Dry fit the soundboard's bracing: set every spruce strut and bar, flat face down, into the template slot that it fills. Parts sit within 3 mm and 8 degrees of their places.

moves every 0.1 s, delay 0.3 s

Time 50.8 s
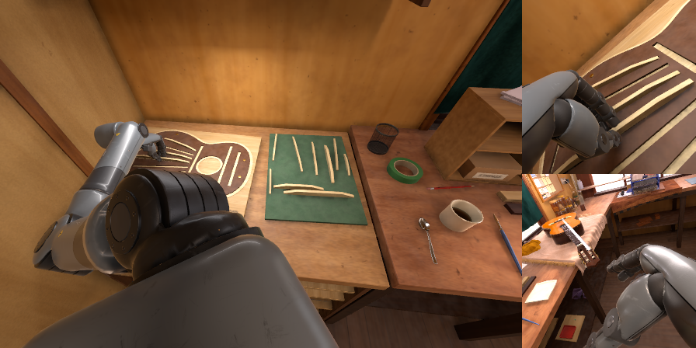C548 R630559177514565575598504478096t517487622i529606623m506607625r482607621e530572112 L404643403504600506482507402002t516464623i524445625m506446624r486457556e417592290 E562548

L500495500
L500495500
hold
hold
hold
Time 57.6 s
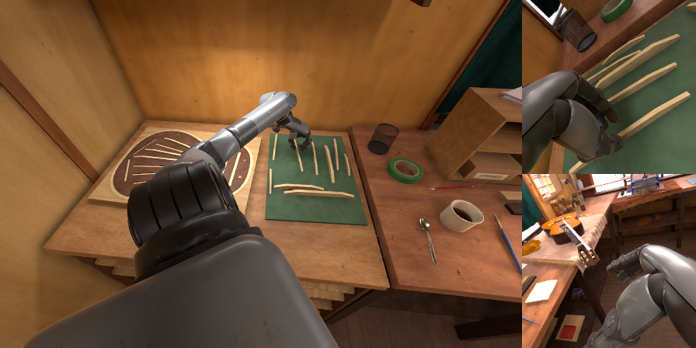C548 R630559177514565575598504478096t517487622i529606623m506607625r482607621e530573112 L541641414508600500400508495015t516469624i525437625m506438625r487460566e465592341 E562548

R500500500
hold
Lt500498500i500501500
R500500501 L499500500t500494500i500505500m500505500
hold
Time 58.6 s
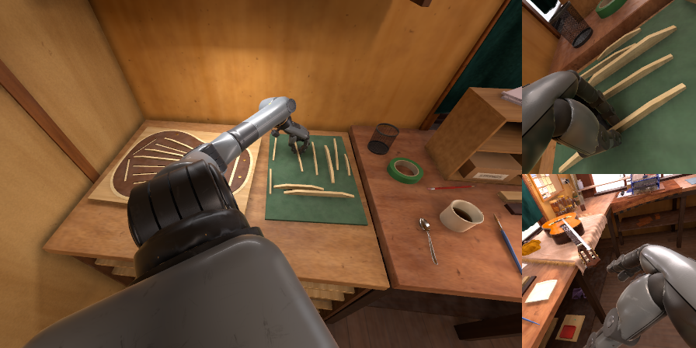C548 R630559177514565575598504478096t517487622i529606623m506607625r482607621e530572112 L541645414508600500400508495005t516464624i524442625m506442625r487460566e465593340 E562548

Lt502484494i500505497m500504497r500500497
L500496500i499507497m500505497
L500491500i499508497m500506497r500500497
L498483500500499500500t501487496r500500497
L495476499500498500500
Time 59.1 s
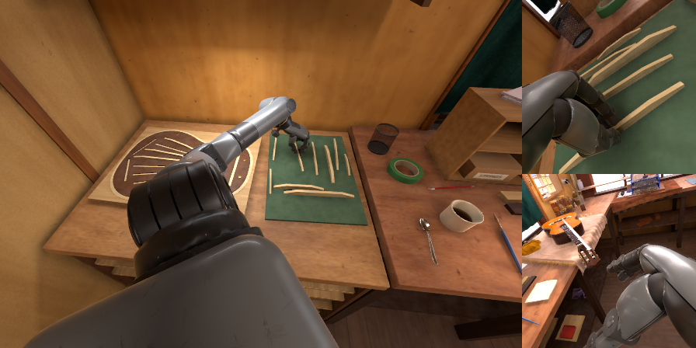C548 R630559177514565575598504478096t517487622i529606623m506607625r482607621e530572112 L541645414508600500400508495002t517462623i524443625m506443625r487460564e465593340 E562548

L483474497500496500500r500500497
L468477495500493500500
L453484493500489500500
L443491491500486500500r500499498
L437497490499483500500
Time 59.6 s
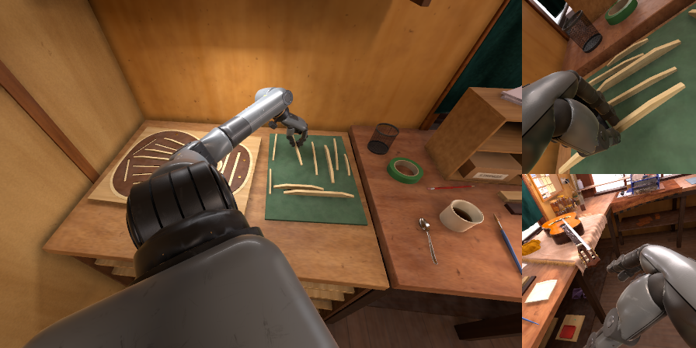C548 R630559177514565575598504478096t517487622i529606623m506607625r482607621e530572112 L535634413507600501401508490002t516462624i524443625m506443625r487460560e459591340 E562548

L436499490499481500500
R500500499 L437499490500480500500r500499499
L437499489500479501500
L437499489500478501500
L436500490500477501500
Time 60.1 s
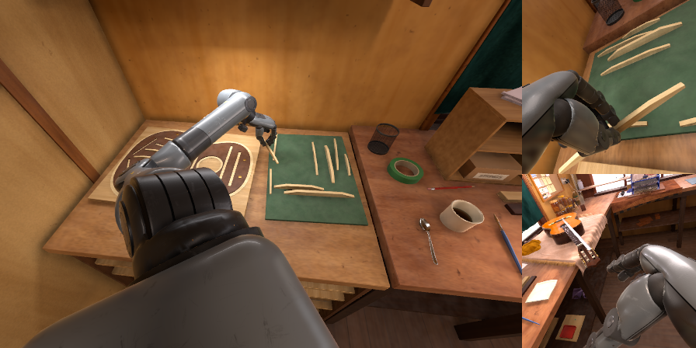C548 R630559177514565575598504478096t517487622i529606623m506607625r482607621e531572112 L504631408507600503408508461002t516462624i524443625m506443625r487459558e436592325 E562548

L436500490500477501500
L437500490500477501500
L438499490500478501500
L437499490500478501500
R501500501 L436500489500478501500
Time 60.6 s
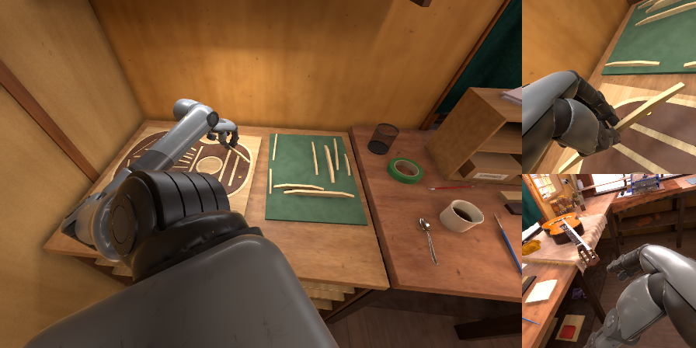C548 R630559177514565575598504478096t517487622i529606623m506607625r482607621e530573112 L470631403505600505432507427002t516462624i524443625m506443625r487458557e421593302 E562548

L437500489500479501500
L437500489500480501500
L438499490500482501500e503506484
L440501491500484501500e505508489
L448505491499488501500
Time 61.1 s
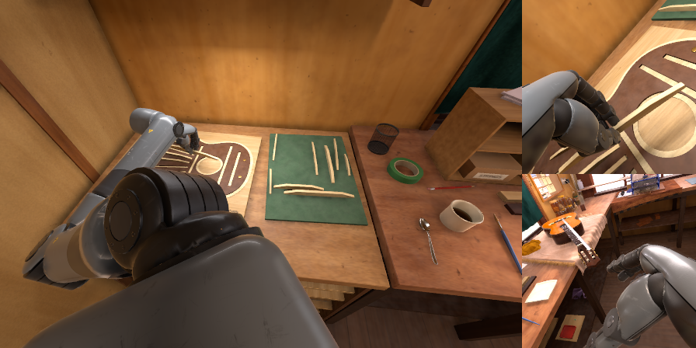C548 R630559177514565575598504478096t517487622i529606623m506607625r482607621e531572112 L436631398501600506467506406002t516462624i524443625m506443625r487458557e417593285 E562548

L459510493499491501500
L471516495500494500500
R500500499 L484517498500496500500
L494515499
L500510500500500501500
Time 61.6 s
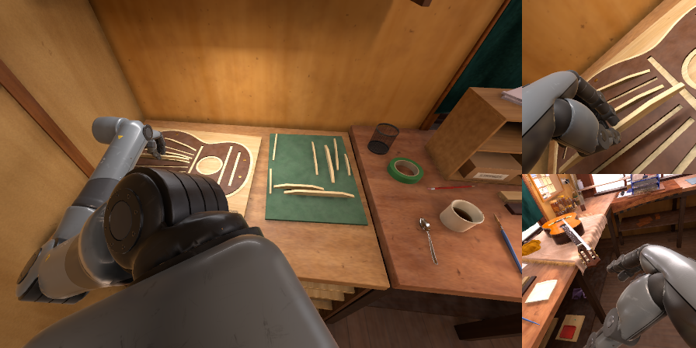C548 R630559177514565575598504478096t517487622i529606623m506607625r482607621e531572112 L408634394500600505490505401002t516462624i524443625m506443625r487458557e417594279 E562548

L500504500
L500501500
R500500501
hold
L500500500
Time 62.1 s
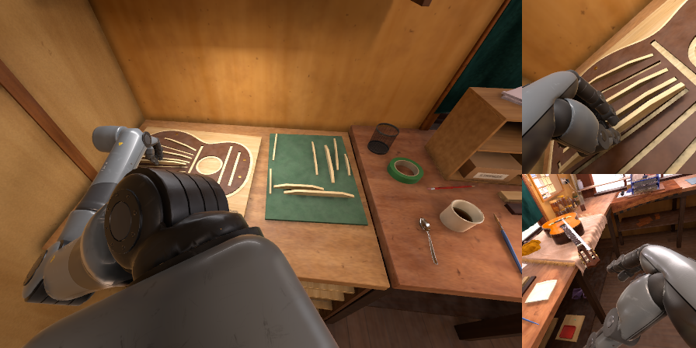C548 R630559177514565575598504478096t517487622i529606623m506607625r482607621e530572112 L405639394499600505492505400002t516462624i524443625m506443625r487458557e418595279 E562548

R500500500 L500501499
L500504497501499500500
L501506497502498499500
L501507499502497499500
L500506501501497500500
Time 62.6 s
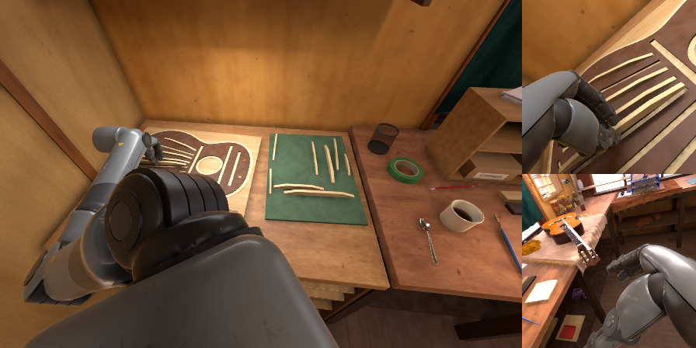C548 R630559177514565575598504478096t517487622i529606623m506607625r482607621e531572112 L405640393499600506492506400002t516462624i524443625m506443625r487458557e418595278 E562548

hold
hold
hold
hold
L500498499500501500500
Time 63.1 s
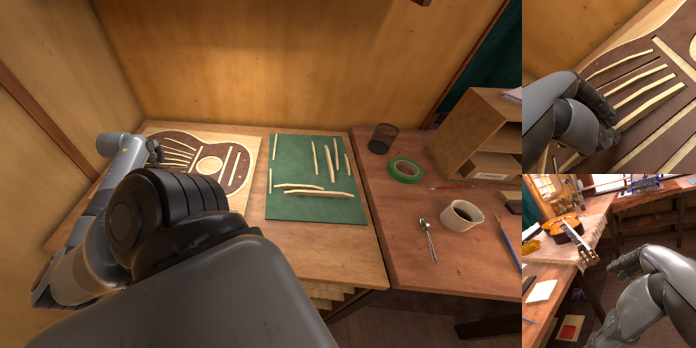C548 R630559177514565575598504478096t517487622i529606623m506607625r482607621e531572112 L405642393500600508497507400002t516462624i524443625m506443625r487458557e420598277 E562548

L500496498499502501500
L500499499499501501500
L501503501500499500500
hold
R500500500 L501501501
L500500500
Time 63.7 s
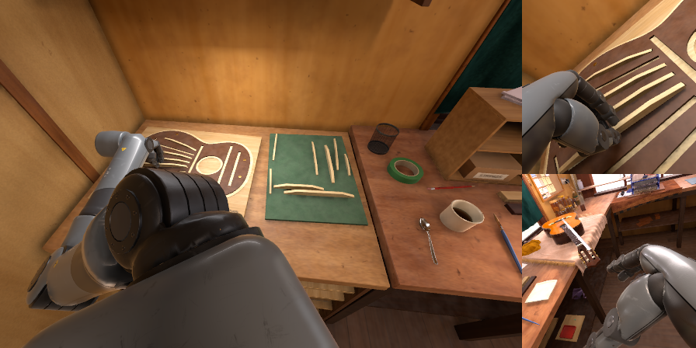C548 R630559177514565575598504478096t517487622i529606623m506607625r482607621e531572112 L405642393499600507495507400002t516462624i524443625m506443625r487458557e420597277 E562548

Lt503487496m500507497r500499499
L499500500
L499502501500501498500
L499503502500502497500
hold
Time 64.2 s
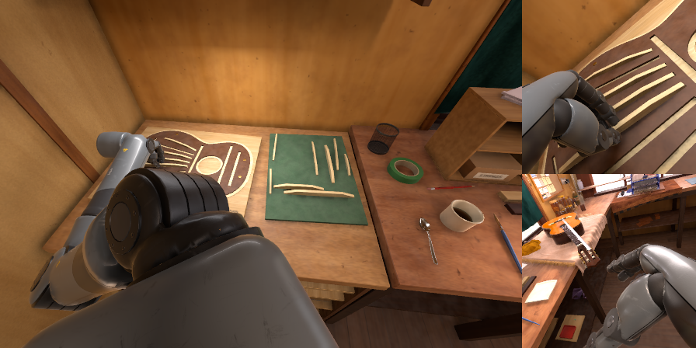C548 R630559177514565575598504478096t517487622i529606623m506607625r482607621e531572112 L405643393499600507496507400002t517462624i524443625m506444624r486457557e420598277 E562548

L499502500500500499500
L499502500500500499500
hold
hold
L500502500500501500500
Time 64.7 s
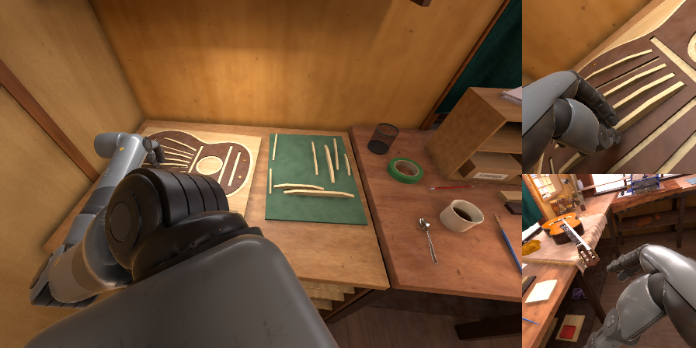C548 R630559177514565575598504478096t517487622i529606623m506607625r482607621e530572112 L405643393502600507495507400002t517462624i524443625m506444624r486457556e420597278 E562548

L500502500500502500500
hold
hold
hold
L500501501499500500500t501493498i500504499m500503499
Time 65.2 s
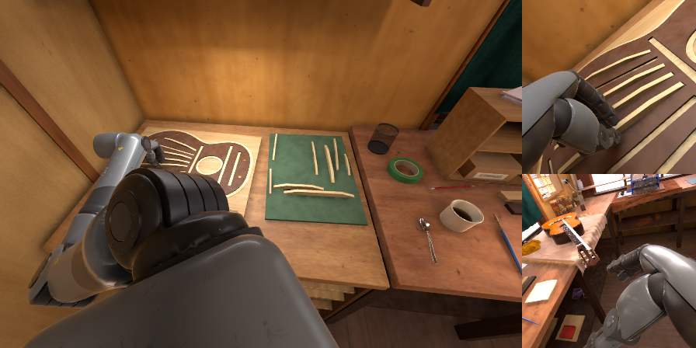C548 R630559177514565575598504478096t517487622i529606623m506607625r482607621e530572112 L405643393503600507493508401002t517462624i524443625m506444624r486457556e419597278 E562548

Lt500501500i500501500m500501500
Li500499500m500499500
Lt500502500i500498500m500498500
Lt500502500i500498500m500498500
Lt500503500i500497500m500497500
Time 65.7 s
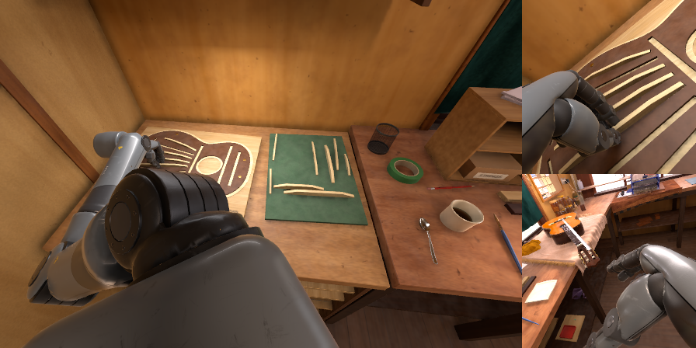C548 R630559177514565575598504478096t517487622i529606623m506607625r482607621e530572112 L405643394503600506493507401004t517463624i524443625m506443625r486457556e419596279 E562548

Lt500507500i500496499m500495499r500502504
Lt500508500r500503506
Lt500508500i500498500m500498500r500502507
L500499500r500501506
L500494500r500500504
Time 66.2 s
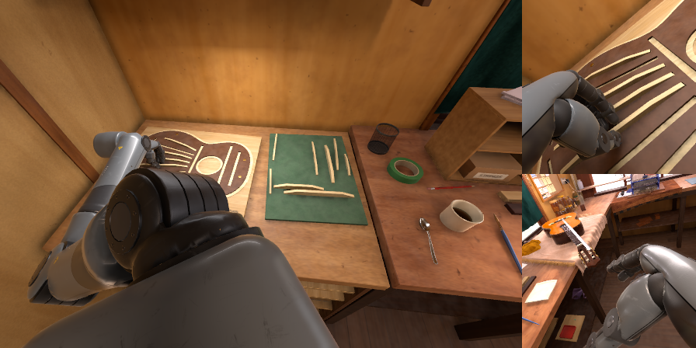C548 R630559177514565575598504478096t517487622i529606623m506607625r482607621e530572112 L405643394503600506493507400011t517466623i525438625m506438624r487458558e419596279 E562548

L501487500r500500503
L506480501500501500500t500498500
L515476502500503500500t500497500
R500500499 L530480504500506500500
L544488505500509500500
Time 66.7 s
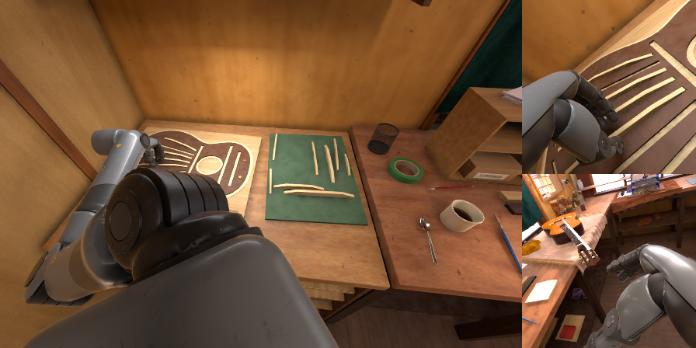C548 R630559177514565575598504478096t517487622i529606623m506607625r482607621e531572112 L406640393503600506493506400019t517472623i525437625m506437625r487460566e419596278 E562548

L554495506500513500500
L560499507500515499500
L561500507499516499500
L561501507500518500500
L560501507500519500500
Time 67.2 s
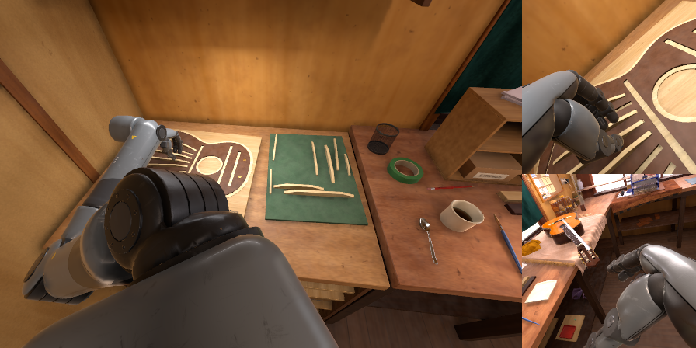C548 R630559177514565575598504478096t517487622i529606623m506607625r482607621e530573112 L427632395503600506476507403016t517469623i525437625m506437625r487460566e418595279 E562548

R500500501 L560501506500520500500
L561500506500520500500
L561500506500521500500
L560501506500522499500
L561501506500522499500
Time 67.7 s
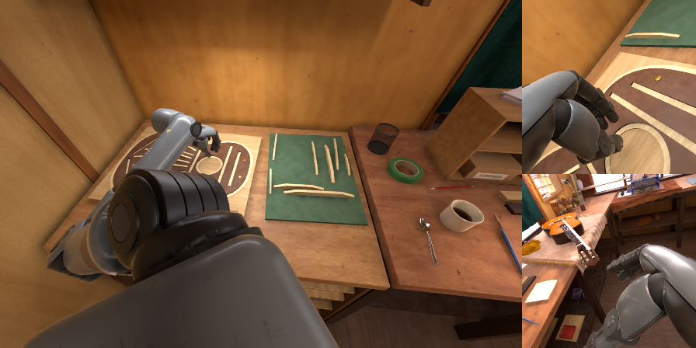C548 R630559177514565575598504478096t517487622i529606623m506607625r482607621e530573112 L460632398505600505444506417016t517469623i525437625m506437625r487460566e420596289 E562548

L561501507500521499500
L561501507500521500500
L561501506500521500500
L562500506500521499500
R500500499 L561500506500520499500
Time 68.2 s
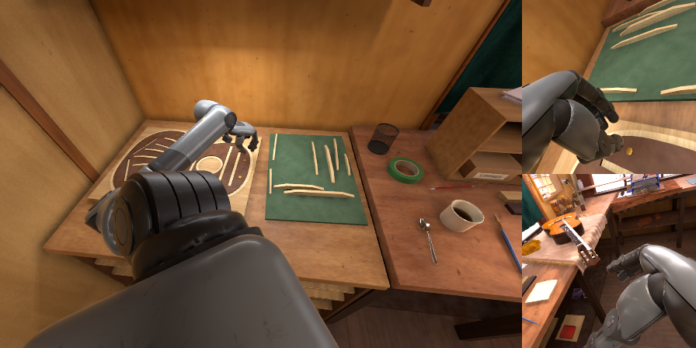C548 R630559177514565575598504478096t517487622i529606623m506607625r482607621e531573112 L493632401506600503416507446016t517469623i525437625m506437625r487460566e426596307 E562548

R500500500 L561500506501519500500
L561501506501518500500
L560501506500516499500
L557501506500514499500
L552503505500512500500
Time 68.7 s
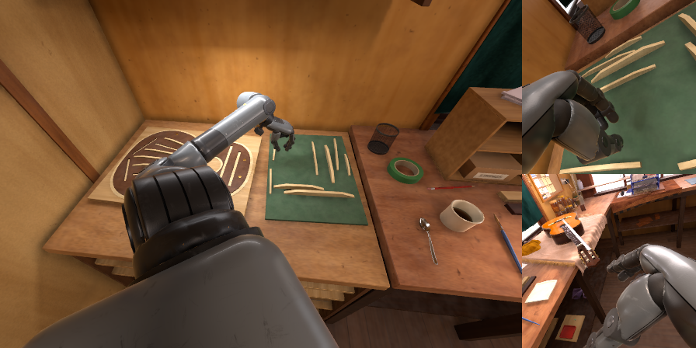C548 R630559177514565575598504478096t517487622i529606623m506607625r482607621e530573112 L526632404506600501402507481016t517469623i525437625m506437625r487460566e443595329 E562548

L542507503501509500500
L533510502501506499500
L520513501500504499500
L509513501
L503509500501501500500
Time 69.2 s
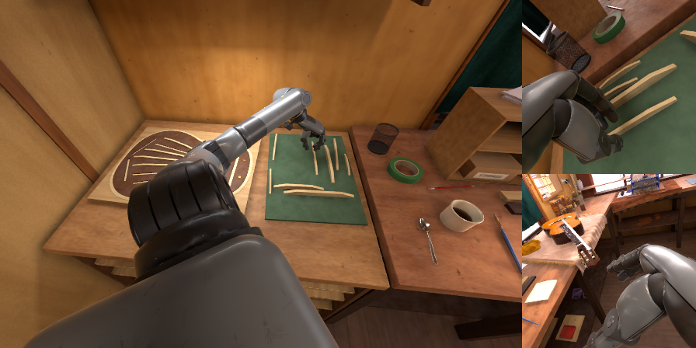C548 R630559177514565574597504478096t517487622i529606623m506607625r482607621e530572112 L553634407507600500400507504016t517469623i525437625m506437625r487460566e467592341 E562548

hold
hold
hold
R500500499 L501499500
L501500500
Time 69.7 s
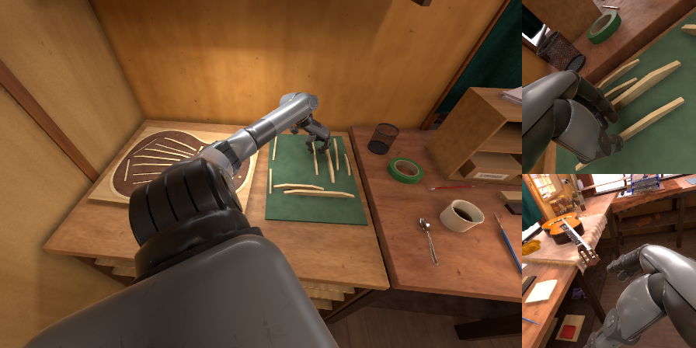C548 R630559177514565575598504478096t517487622i529606623m506607625r482607621e530572112 L557639407507600500400507507016t517469623i525437625m506437625r487460566e474593342 E562548

L501503499
L500508499499500499500
L500511499
L500513500
L500511500
hold
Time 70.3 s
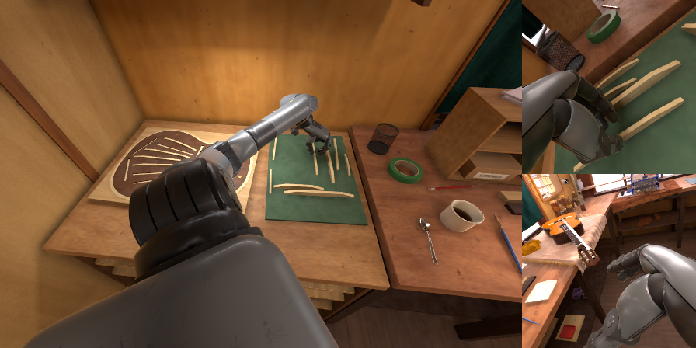C548 R630559177514565575598504478096t517487622i529606623m506607625r482607621e530573112 L558640407507600500401507507016t517469623i525437625m506437625r487460566e475593342 E562548

hold
hold
hold
R500500501 L499500500t500498500i500504500m500504500
Lt500496500i499506500m500505500
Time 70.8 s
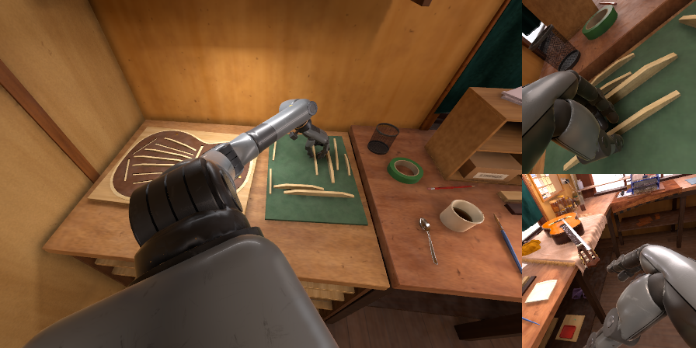C548 R630559177514565575598504478096t517487622i529606623m506607625r482607621e530573112 L558644407508600499401508507016t517469623i525437625m506437625r487460566e476594341 E562548

Li499506500m500505500
Lt500496501i499506500m500505500
Lt500497501i499506500m500505500
Lt500496500m500506500
Lt500496499i500503499m500502499
Lt501490496i500504497m500503497r500500498
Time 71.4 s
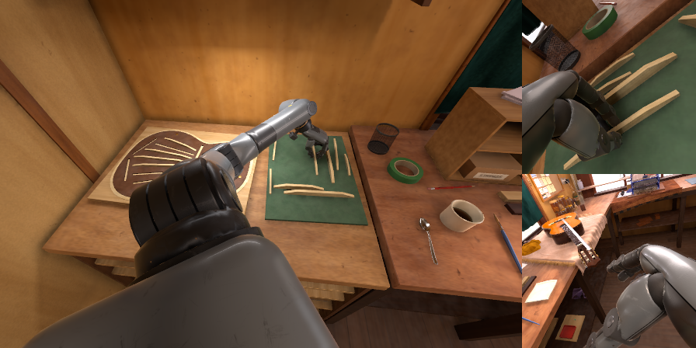C548 R630559177514565575598504478096t517487622i529606623m506607625r482607621e530573112 L558644407508600499401508507006t517466624i524443625m506443625r487460566e475594341 E562548

Lt501485495i500506497m500504497r500500497
Li499507497m500505497
L500500500i499508497m500506497r500500497
L499500500i499509497r500500497
hold
